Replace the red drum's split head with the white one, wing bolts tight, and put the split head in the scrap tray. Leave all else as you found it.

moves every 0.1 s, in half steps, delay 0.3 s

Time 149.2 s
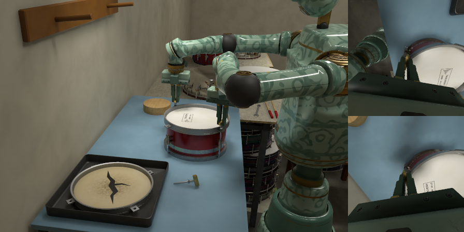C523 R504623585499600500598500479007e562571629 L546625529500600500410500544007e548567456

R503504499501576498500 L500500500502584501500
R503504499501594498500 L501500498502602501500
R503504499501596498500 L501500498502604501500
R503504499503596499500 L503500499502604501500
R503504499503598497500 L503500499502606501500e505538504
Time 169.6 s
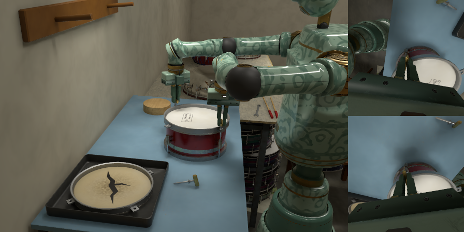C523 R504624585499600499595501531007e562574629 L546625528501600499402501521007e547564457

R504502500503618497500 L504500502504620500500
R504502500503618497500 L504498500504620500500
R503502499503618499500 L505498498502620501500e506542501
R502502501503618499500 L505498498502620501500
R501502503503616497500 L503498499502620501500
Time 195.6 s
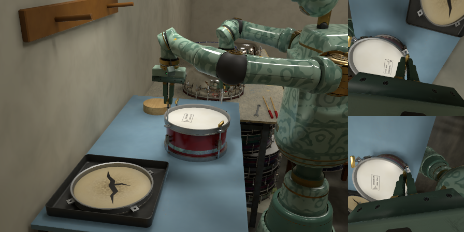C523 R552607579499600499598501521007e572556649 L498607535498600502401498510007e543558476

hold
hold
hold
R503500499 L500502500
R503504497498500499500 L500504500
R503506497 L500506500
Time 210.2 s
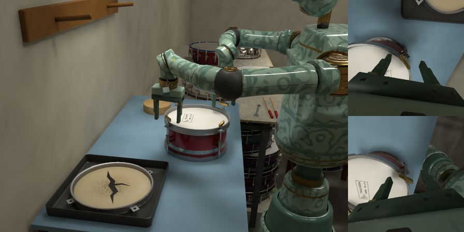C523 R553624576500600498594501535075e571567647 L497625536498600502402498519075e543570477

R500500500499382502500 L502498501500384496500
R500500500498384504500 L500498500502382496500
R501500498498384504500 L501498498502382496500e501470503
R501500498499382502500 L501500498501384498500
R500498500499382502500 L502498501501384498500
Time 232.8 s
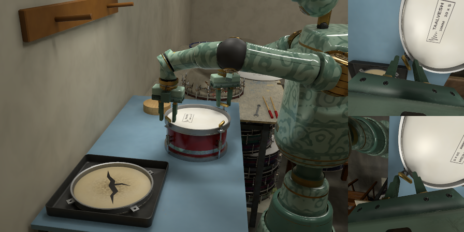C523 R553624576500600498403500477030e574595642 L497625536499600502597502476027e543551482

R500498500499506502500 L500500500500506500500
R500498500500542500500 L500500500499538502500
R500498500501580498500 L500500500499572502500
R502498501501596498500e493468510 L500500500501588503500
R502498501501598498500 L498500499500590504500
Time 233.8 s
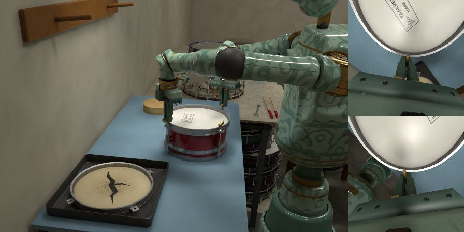C523 R553624576499600497433501574007e572585646 L498625536500600502535502406007e543557479

R504498502503600495500 L497498501502590505500
R504498500503600495500e495470502 L499498502502590505500
R504500500500600496500 L499498502502590505500
R504500500499598497500 L499498502500590504500
R504500502502596496500 L502498501501588503500
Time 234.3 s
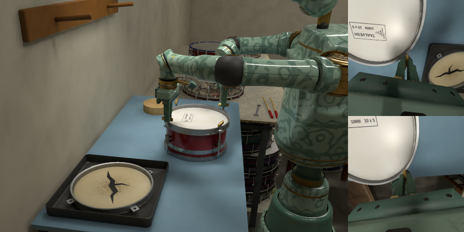C523 R553624576499600498511502599007e571577647 L498625536500600501460501409007e542561479

R504500502502584496500 L502498501501580503500
R504500502501568498500 L502498501501566503500
R504498502501548498500 L502498501501548503500
R502498501501530498500 L504498502502532501500
R503498499501524498500 L504498502502524501500
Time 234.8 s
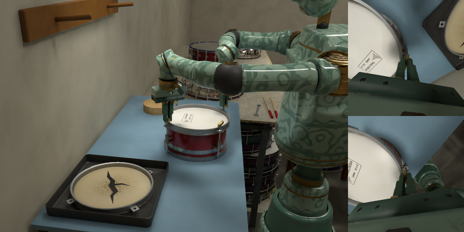C523 R553624576499600498582501557007e571569647 L497625536499600501406500465007e542567478

R503498499500522500500 L504498502502522501500
R502498501500516500500 L504498502502518501500
R502498501500512500500 L504498502500512500500
R502498501500510500500 L504498502500508500500
R502498501500510500500 L504498502500508500500
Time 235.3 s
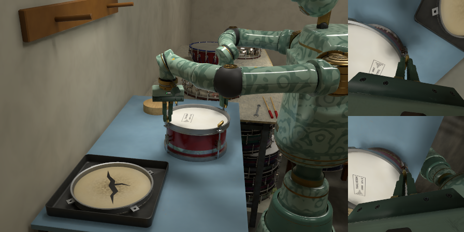C523 R553624576500600498595501532007e570566647 L497625536499600502400499492007e542569478

R502498501500510500500 L504498502500510500500
R502498501500508500500e500506500 L504498502500510500500
R502498501500508500500 L504498500500508500500
R502498501500510500500 L504498500500510500500
R502498501500510500500 L504498500500510500500
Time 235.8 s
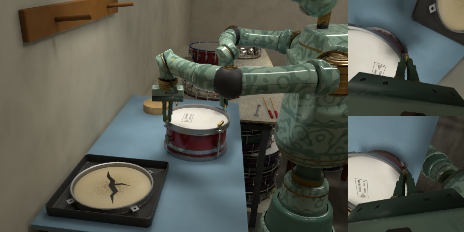C523 R553624576499600498597501526007e570565647 L497625536499600502400499499007e542569478

R502498501500510500500 L504498500500510500500
R502498501501510498500 L504498500500510500500
R502498501501510498500 L504498500500508500500
R502498501500510500500 L504498500500508500500
R502498501500510500500 L504498500500510500500
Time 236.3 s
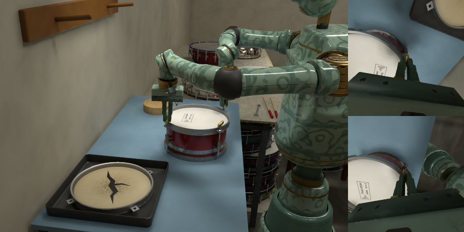C523 R553624576500600498598501519007e570566647 L497625536499600502400499506007e542570478

R502498501500510500500 L504498500499510502500
R502498501500510500500 L504498500499510502500
R503498499500500500500 L503498499500500500500
hold
hold
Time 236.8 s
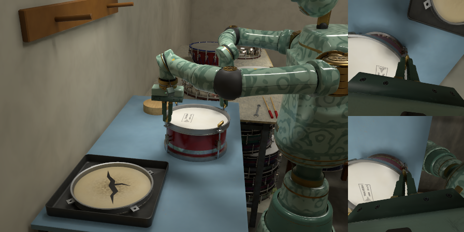C523 R553624576500600498599501513007e570565647 L497625536499600502401499512007e542570478

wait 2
R502498501500510500500
R502498501500518500500
R502498501500524500500
R503498499500496500500 L503498499500500500500
R503498499500486500500
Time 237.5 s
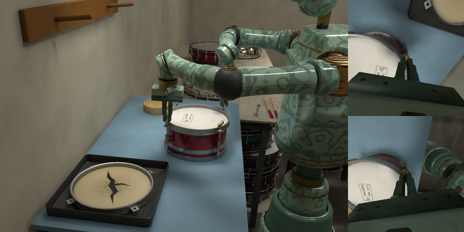C523 R553624576499600498599501511007e570565647 L497625536499600502401499510007e542570478

hold
hold
hold
R503498499500502500540 L503498499500502500540
R503498499500502500540 L503498499500502500540
R500498500500502500540 L503498499500500500540
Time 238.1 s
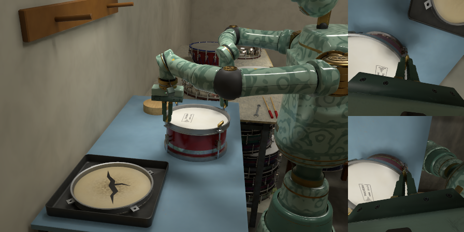C523 R554624576499600498599501513007e570565647 L497625536499600502401499510007e542570478

R500500500500502500514 L500500500500500500517
hold
hold
R503494499 L502494501
R502486501 L503482499
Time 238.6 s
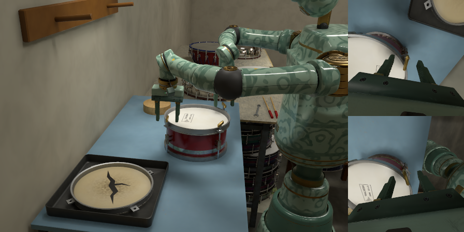C523 R553624576499600498599501512060e570565647 L497625536499600502401499511060e542570478

R498474504502498501500 L502468496499502502500
R494458508501494503500 L500456491498508504500
R486452520504484506500 L500452480498520508500
R473462540507468510500 L499462460496538514500
R461474557508454515500 L499476445494554517500
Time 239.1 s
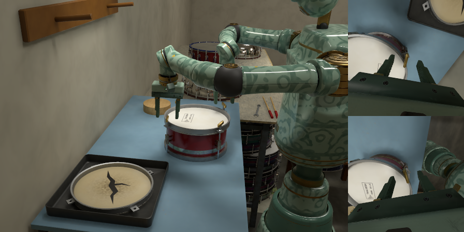C523 R553620576499600499599501513060e571562647 L497621536498600501401498512060e542568477

R451484568510446520500 L497486439494562522500
R446488574513440524500 L498490437491564524500
R445492576519440526500 L499492436487564527500
R448494573523446531500 L496494437486560531500
R448496569528450535500 L494496438481556537500
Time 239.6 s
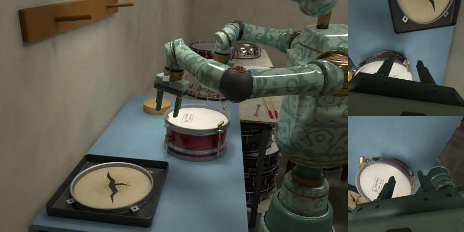C523 R542612592482598503583513554060e579562658 L497613521481598501421484559060e546568460

R450498565531454538500 L494498442477552545500
R451500563532456539500 L495500445475550548500
R452498561532458541500 L494498446475548548500
R454498556532460541500 L494496451476546546500
R462498549528464535500 L495496458479540541500
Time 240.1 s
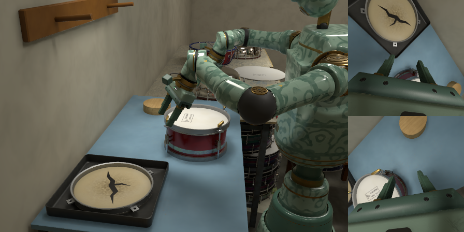C523 R529611610453587512548515587060e587569666 L495612506451587502465478591060e554574444

R473496534519474526500 L497498468486530531500
R484498519510484516500 L498498481492518518500
R492500507505492509500 L500498491
R497500501 L501500498499502502500
hold
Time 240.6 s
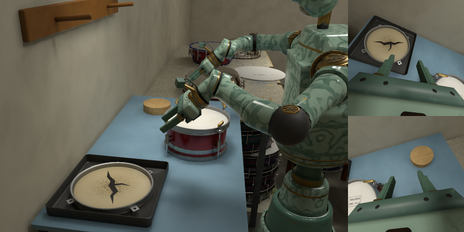C523 R519610623425565511515500599060e603577675 L494611495425565510507491599060e571579426

hold
hold
hold
hold
hold
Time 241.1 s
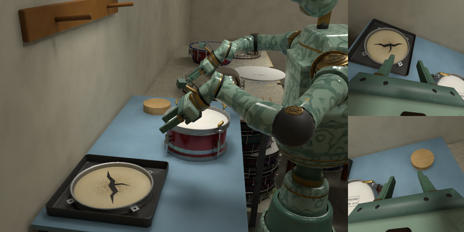C523 R518610623424564511514500599060e603577675 L494612495424564511508492599060e571579425

hold
hold
hold
hold
hold
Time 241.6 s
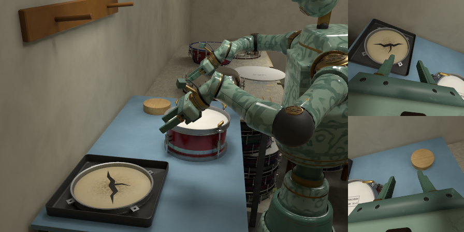C523 R518610623424564511514500599060e603577675 L494612495424564511507492599060e571579425

done
